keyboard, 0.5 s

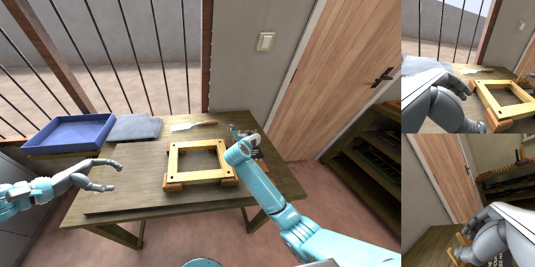R 210 438 470, -8 47 88, 100 0 9, 26, tips 15 26 125, 21 67 125, 4 67 125. L -279 396 220, 81 58 8, 10 0 -99, 56, tips 15 -11 124, 21 -82 126, 4 -82 126. Base. Head -9 43. Camera 576, 0 68 73, 100 0 0

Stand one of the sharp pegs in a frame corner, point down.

R> a1 f9 w8 i3 e1 x1
